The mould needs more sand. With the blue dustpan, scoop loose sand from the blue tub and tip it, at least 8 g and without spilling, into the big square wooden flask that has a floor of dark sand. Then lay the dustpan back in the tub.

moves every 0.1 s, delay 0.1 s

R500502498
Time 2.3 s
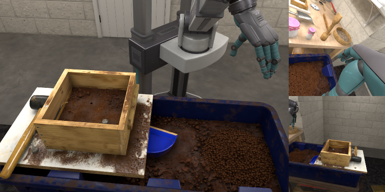C542 R572590385500600500565500424093t515490622i521603619m504605623r487605619l472601598e552556421

R496508498t500504500i500497501m500496500r500496500l500498501
R489517498501500501500t500507500i500494502m500493500r500493500l500495503
R482529497502501501500t500510500i500491503m500490500r500490500l500493504
R476539496502501501500t500511500i500490503m500489500r500490500l500494503
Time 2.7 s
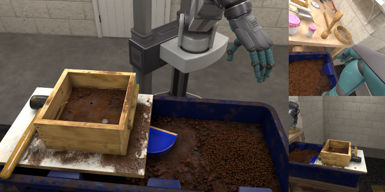C542 R567597385499600501564502423087t515497622i521598621m504599623r488598620l472597601e549561421

R473544496502501502500t500511500i500489502m500489500r500489500l501493503
R471546496502501502500t500511500i500489501m500489500r500489500l501492503
R471547496503501502500t500510500i500489501m500489500r500489500l501491503
R471547497503501502500t500507500i500490500m500488500r500489500l500490503
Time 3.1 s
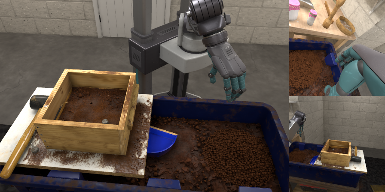C542 R555617384497600505563506423060t515510622i521584623m504585623r488585620l472588605e540578420

R470546497502501502500t500506500i500489500m500488500r500489500l500491502
R471546496502501502500t500505500i500490500m500493500r500490500l500491502
R471546496502501503500t500506500i500496500m500495500r500495500l500492501
R470547496502500503500t500507500i500497500m500497500r500496500
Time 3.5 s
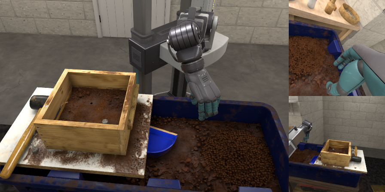C542 R541637383494599508562510422041t515517622i521573623m504574623r488573620l472577607e530594418

R471547496502500502500t500500499m500499500
R471546497502501502500t501506498i500493499m500496499
R472545497502501502500t500501500i500499500m500499500
R472544496502501502500t500503500
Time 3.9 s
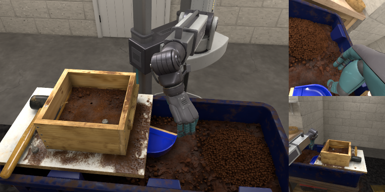C542 R528657382492599511561514422033t516522621i521569623m504571623r488571620l472574607e521610416

R476538497502501502500t500504500i500499500m500499500
R483528498502501502500t501518495i499491498m500495498
R490517498t499500500i500501500m500499500
R496508498t499497501m500502500l500499500
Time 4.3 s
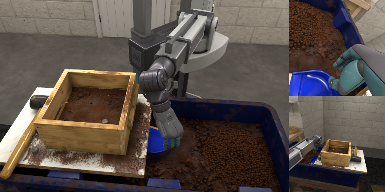C542 R520670381490598514560518422019t516532619i521565622m504568622r488571620l472574607e515620414

Rm500503501
R500501499
Rl500501500
Rl500501500
hold
R500502497l501499500
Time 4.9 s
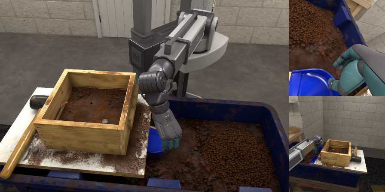C542 R520670381489598514560517422032t515524622i521571623m504571623r488571620l472574607e515620414

hold
hold
R500504499
R501512500500501500500l500501500
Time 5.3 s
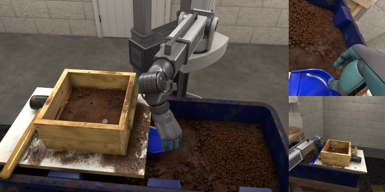C542 R520671381489598514560517422032t515524622i521571623m504571623r488571620l473573607e515620414

R503520501500502500500
R503523501500502500500l500500501
R501523501500502500500t500501500i500499500m500499500r500497500l500495500
R500521501t500505500i500496500m500495500r500494500l500493500
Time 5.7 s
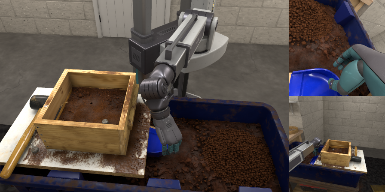C542 R521679382490598514557517420032t515524622i521571623m504571623r488571620l473572608e516628415

R499517500r500494500l500495500
R499511499i500496500m500495500r500494500l500495500
Rt500504500i500496500m500495500r500494500l500495500
Rt500504500i500496500m500495500r500494500
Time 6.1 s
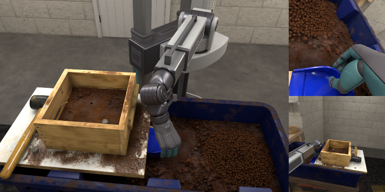C542 R521684382490598514557517420021t515529622i521566623m504565623r488563620l473565608e516631416

Rt500504500i500495499m500495500r500494500l500496500
Rt500504500i500495499m500495500r500494500l500496500
Rt500504500i500496499m500495500r500494500l500496500
Rt500504500i500499500m500495500r500494500l500496500
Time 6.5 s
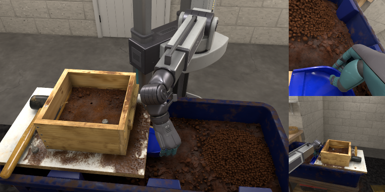C542 R521684382490598514557517420010t515534622i521560622m504559623r488555620l472560608e516631416

Rt500504500m500495500l500496500
Rt500504500m500495500l500495499
Rt500504500i500499500m500495500
Rt500499500m500500499
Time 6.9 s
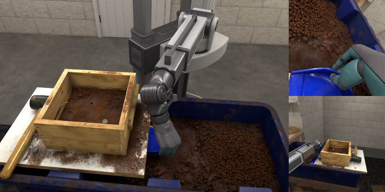C542 R521684382490598514557517420005t515537622i521560622m504554624r488552620l472554607e516631416

Rm500500499
Rt500500499i500497499l500501500
Ri500496499
hold
Ri500502501l500501501
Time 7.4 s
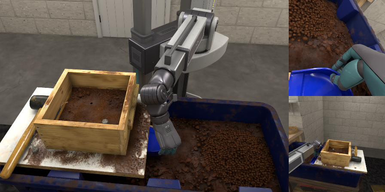C542 R521684382490598514557517420005t515536622i521556621m504555623r488551620l472554607e516631416

Rl500504501
Ri500499500l500506501
Ri500496499
R508501496500502500500
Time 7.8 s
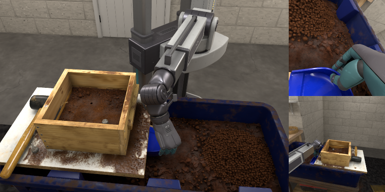C542 R521684382490598514557517420005t515536622i521557622m504555623r488551620l472559608e516631416

R518501491500504500500i500496499
R527501486500506500500t501507498i500498499m500498499r500498499l500497500
R532501484500508500500t502514495i500496498m500496498
R535501483500509500500t502519493i499494498m500495498
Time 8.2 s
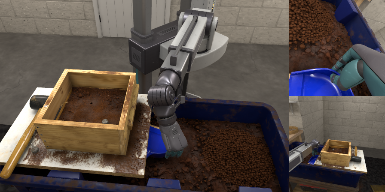C542 R530684378491598515551517416002t515537622i521553620m504554623r487551620l472559608e526631413

R535501483500508500500t502516493i499493497r501497499l501498500
R530501485500507499500i499491497m501494497
R523502488500506499500t502514494m501493497
R513502493t502515494
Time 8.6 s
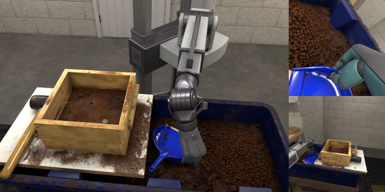C542 R544683372493598516541518410000t515539621i521553620m504554623r488551620l473557607e538631409

R505502497500501500500
hold
hold
hold
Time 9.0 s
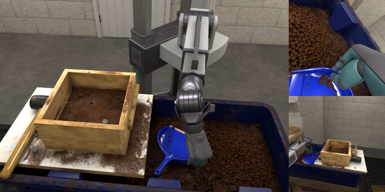C542 R546684371493598516539518410000t515539621i521552620m504554623r488551620l473556607e540631409

hold
hold
R500501499
hold
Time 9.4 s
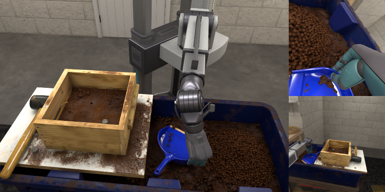C542 R546684371493598516539517410000t515539621i521552620m504554623r488551620l473556607e539631409

hold
hold
hold
hold
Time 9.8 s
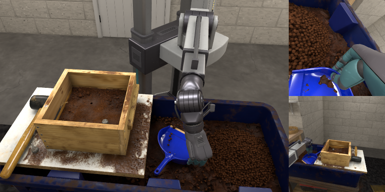C542 R547683371493598516539517410000t515539621i521552620m504554623r488551620l473556607e539631409

hold
hold
hold
hold
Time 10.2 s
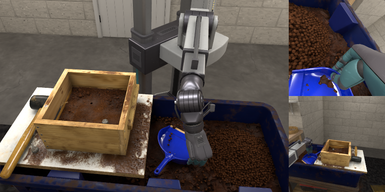C542 R547684371493598516539517410000t515539621i521552620m504554623r488551620l473556607e539631409

hold
hold
hold
hold
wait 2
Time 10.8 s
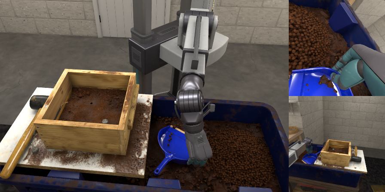C542 R547684371493598516539517410000t515539621i521552620m504554623r488551620l473556607e539631409

hold
hold
hold
hold
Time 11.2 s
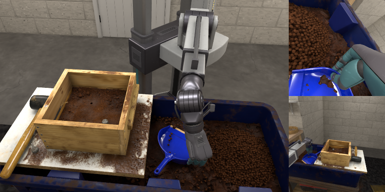C542 R547684371493598516539517410000t515539621i521552620m504554623r488551620l473556607e539631409

hold
hold
hold
Rt502515494i500494498m500495498
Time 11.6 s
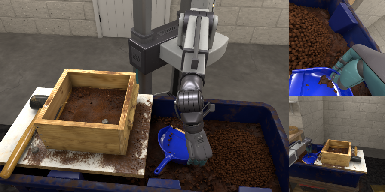C542 R547684371493598516539517410000t515539621i521552620m504554623r488551620l473556607e539631409

Rt501507498i500497499m500498499r500499500
Rt500499500i499500500m501500500r500501500
Ri500501500m500501500l500501500
Rr500501500
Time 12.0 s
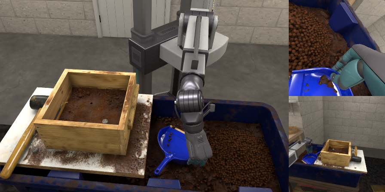C542 R547683371493598516539517410002t515537622i520553620m504554623r488551620l473556607e539631409

Rt500500499i500501500m500501499r500501500l500502500
Rt500499500i500502501m500502500r500502500l500503500
Rt500495500i500506502m500506500r500506500l501503500
Rt501497500m500504500r500507500l500503500
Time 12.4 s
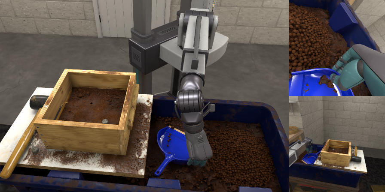C542 R547683371493598516539517410005t514536622i521555621m504556623r488553620l473559608e540631409

R500494499t501495500i500507501m500506500r500508500l501502500
R500484499t500493500i500509501m500508500r500508499l500508500
R498475499499499501500t500490500i500511501m500510500r500508499l500510500
R494470498497496504500t500493500m500508500r500509500l499511500
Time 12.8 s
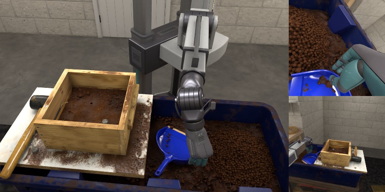C542 R546678371493599516539517410021t515529622i521564623m504565623r488563619l474565608e540625409

R489475499494493507500t500497500r500507500
R485485499492491509500
R483492499491489510500
R483496499490489510500
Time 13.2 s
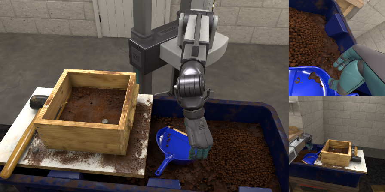C542 R541668370481598504548513413032t515524622i521571623m504571623r488571619l473573608e538619413

R484498499490489509500
R484499499490489509500
R483499499490489509500
R483499499490488508500
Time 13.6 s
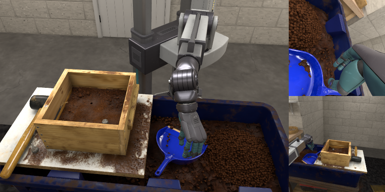C542 R533666370469594484561507421032t515524622i521571623m504571623r488571619l473573608e534620420

R483500499490488507500
R482500499489489507500
R483500499489489507500
R484500500490489506500
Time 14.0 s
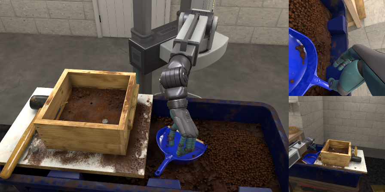C542 R525665369464585463574502432032t515524622i521571623m504571623r488571619l473573608e527623426

R487501499492491505500
R490501499493493503500
R494501499496496502500
hold
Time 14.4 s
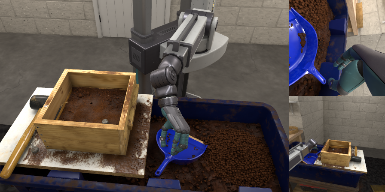C542 R520664368464578448582499442032t515524622i521571623m504571623r488571619l473573608e522626429

hold
hold
hold
hold
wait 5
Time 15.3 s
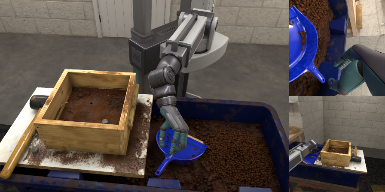C542 R520664368464578448582500443032t515524622i521571623m504571623r488571619l473573608e522626429

R499510498500499500500
R498519498500497500500
R497526498501497500500
R497528497501497500500
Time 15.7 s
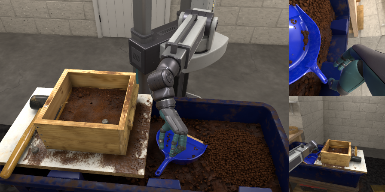C542 R519669368465578447583500445032t515524622i521571623m504571623r488571619l473573608e521631428

R498525497
R499521499500499500500t500502500i500496500m500498500r500499500
R500518499t500505500i500493500m500495500r500495500l500497500
R500516499t500505500i500493499
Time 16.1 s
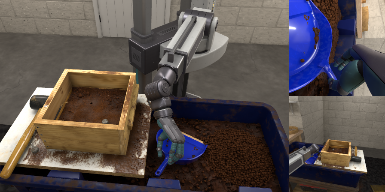C542 R519679368467578447585500447029t515525622i521569623m504570623r488571619l473573608e519639427

R500510499t500505500i500493499m500495500r500496500l500497500
Rt500504500i500494499m500495500r500495500l500496500
Rt500499500i500501500m500495500l500496500
Rm500495500r500495500l500496500
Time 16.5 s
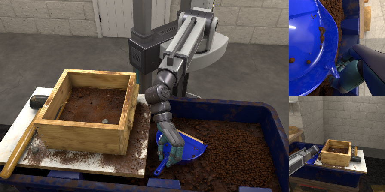C542 R519682368467578447585500447020t515529622i521563623m504564623r488564619l472569608e519640427

Rt501507498i500497499m500499499r500495500l500495500
Rt503522493i500489498m500496498l500493500
Rt504534485i499482495m500493496
Rt505534483i499481494m500490495
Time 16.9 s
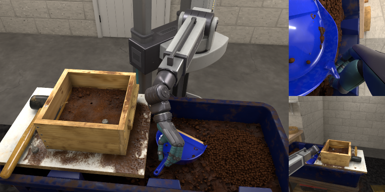C542 R519682368467578447585500447018t515531622i521563623m504563623r488559619l472562608e519640427

Ri499479493m501488495r500499500
Rt505532484i500478493l500499500
Rr500499500
hold
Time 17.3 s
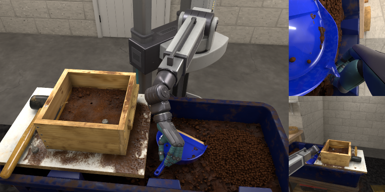C542 R519682368467578447585500447016t515532621i521564623m504564623r488558619l472560608e519640427

hold
hold
hold
hold
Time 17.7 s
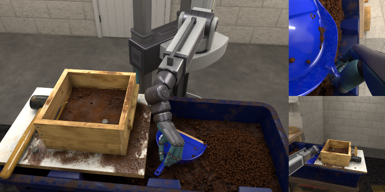C542 R519682368467578447585500447016t515532622i522563623m505564623r488558619l472559608e519640427

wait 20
R500503495501504500500
R500503490501508499500
R499503487501510499500
R499502486501512500500t507532484m500487495
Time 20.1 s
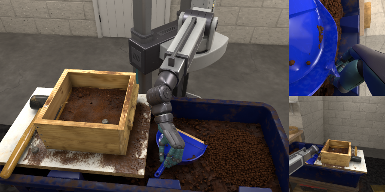C542 R519682365464579450580499440016t514532622i522563623m505564623r488558619l472559608e522640425

R500497488500513501500
R501491492499513501500
R503480496499512501500
R505471499499510501500
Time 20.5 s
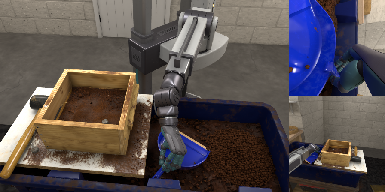C542 R519679362455578458568500426017t513532622i523562623m505564623r488558619l472559608e528636423

R507470499498509504500
R507473499496510507500
R508477499494511509500
R509481500494512510500
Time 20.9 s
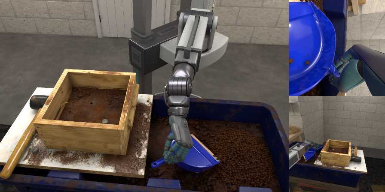C542 R521665362443573462556500417016t517531622i522563623m505562623r488558619l472559608e539628425

R509482500494513511500
R509483499495514511500
R509485499496513511500
R508487499497512510500
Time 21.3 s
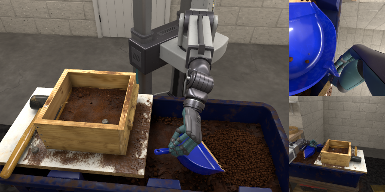C542 R525656362425559469538500408016t517531622i522563623m505562623r488558619l472559608e553626425

R506490499498510508500
R504493498498507506500
R501497498
R500500499500501501500
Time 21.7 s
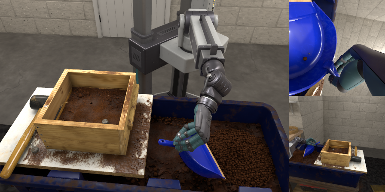C542 R527651363416549477526500404016t517531622i522563623m505562623r488558619l472559608e560626423

hold
hold
hold
hold
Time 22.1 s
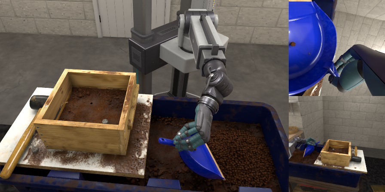C542 R527651363416549477526500403016t517531622i522563623m505562623r488558619l472559608e560626423

hold
hold
hold
hold
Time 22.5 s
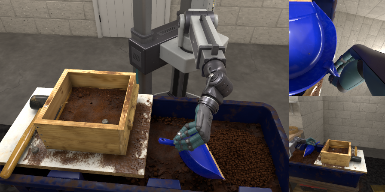C542 R527651363416549477526500403016t517531622i522563623m505562623r488558619l472559608e560626423

hold
Rt503533484i498478493m500490496
hold
R500503498
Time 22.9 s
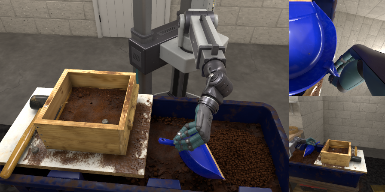C542 R527651363416549477526500403016t517531622i523562623m505562623r488558619l472559608e560626423

R500511498500499501500
R500519497501498503500
R499522497501497503500
R499523497501497502500
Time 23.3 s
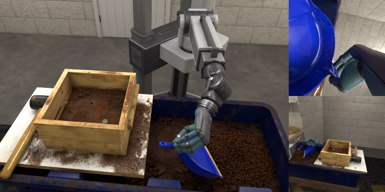C542 R527656362415546476528501404016t515531622i524561623m505563623r488558619l472559608e560632423

R499520498501498499500
R500518498502499496500
R500514498502499494500
R500510499502499493500
